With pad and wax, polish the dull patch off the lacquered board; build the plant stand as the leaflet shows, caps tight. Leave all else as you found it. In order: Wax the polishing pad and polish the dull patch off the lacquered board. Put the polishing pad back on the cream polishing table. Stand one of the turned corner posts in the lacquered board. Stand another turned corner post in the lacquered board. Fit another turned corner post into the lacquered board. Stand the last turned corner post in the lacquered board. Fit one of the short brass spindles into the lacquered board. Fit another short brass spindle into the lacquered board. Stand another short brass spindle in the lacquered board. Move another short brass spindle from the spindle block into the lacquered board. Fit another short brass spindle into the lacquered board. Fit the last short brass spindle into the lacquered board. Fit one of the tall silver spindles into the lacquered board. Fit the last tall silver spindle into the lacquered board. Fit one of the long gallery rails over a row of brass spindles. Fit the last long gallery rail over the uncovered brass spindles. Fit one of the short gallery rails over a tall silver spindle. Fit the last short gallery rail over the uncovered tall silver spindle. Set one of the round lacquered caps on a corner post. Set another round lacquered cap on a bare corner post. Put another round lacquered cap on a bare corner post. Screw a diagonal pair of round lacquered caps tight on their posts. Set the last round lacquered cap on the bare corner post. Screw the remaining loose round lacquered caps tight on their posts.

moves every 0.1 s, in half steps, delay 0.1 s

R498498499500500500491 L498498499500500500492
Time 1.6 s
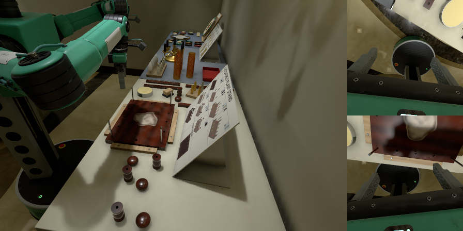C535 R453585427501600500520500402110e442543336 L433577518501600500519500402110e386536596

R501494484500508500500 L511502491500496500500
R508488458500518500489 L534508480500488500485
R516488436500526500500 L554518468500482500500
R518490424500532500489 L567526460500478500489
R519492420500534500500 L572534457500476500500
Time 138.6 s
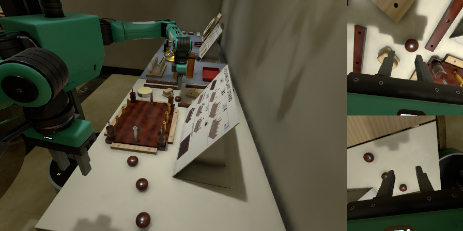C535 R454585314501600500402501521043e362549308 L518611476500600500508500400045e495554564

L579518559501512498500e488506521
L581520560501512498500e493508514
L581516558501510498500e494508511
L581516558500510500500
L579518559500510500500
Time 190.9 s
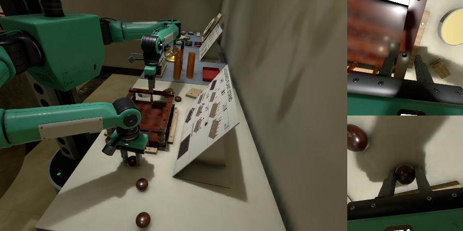C535 R474629355500600500402500521038e390561314 L482604450500600500506500600043e502550540

R494422517 L526492517500420500500e495488520
R490414528 L528498518500418500503
R480416544e506464502 L528502518500418500500
R475422559e514460507 L528506518500418500503
R472432569e518468508 L528508518500418500500
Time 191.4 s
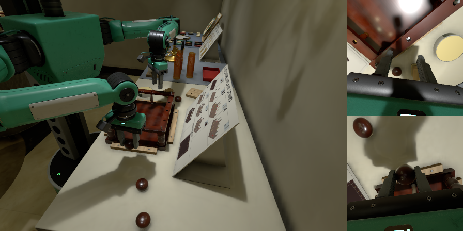C535 R471609361501600500402501521038e390553314 L489602454500600500438500579050e501547545

R469442576 L528508518500418500503
R470452585 L530508517501418498500
R470462591 L529512519500418500503
R470470591 L529514519500418500500e496506518
R472476594 L529514519500418500500e496502511
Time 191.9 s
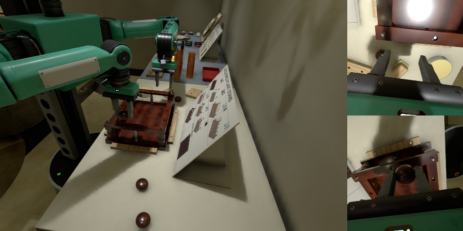C535 R463595382501600500402501521038e397546317 L497605459500600499401500513059e500549551

R473484596 L532514517500418500500e496502511
R475490597 L533518520500418500500
R479494598 L533520522500418500500
R480498599e569480551 L535524523500418500500
R485502598 L538530524501420498500
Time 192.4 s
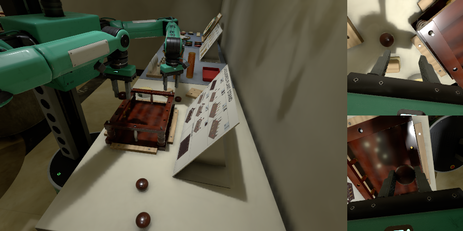C535 R457591408500600499402501521038e413542326 L506610464500600499420500440059e499550556

R487506597 L540536525501426498500
R492512597 L535544521500452500500
R494518595 L526546516500478500500e499516502
R498522590 L512530508
R503522582
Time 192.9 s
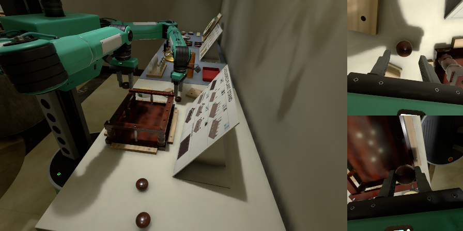C535 R454594435500600499402500521038e433539345 L516621470500600500462500407059e498555559

R507524566
R506526549 L496498499500500500500
R503516527 L499498497
hold
hold
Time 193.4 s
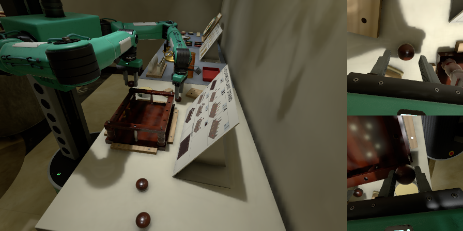C535 R456601451500600500402500521038e443542359 L517622470500600500463500407059e498555559

hold
R498498499
hold
L496498499
L496496499
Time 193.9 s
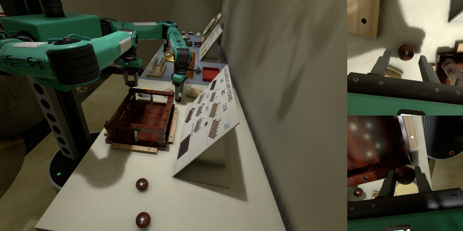C535 R456601451500600500402500521038e443542359 L517622470500600500463500407059e498555559

hold
hold
hold
R496502499
R496508499
R499510497e500500500
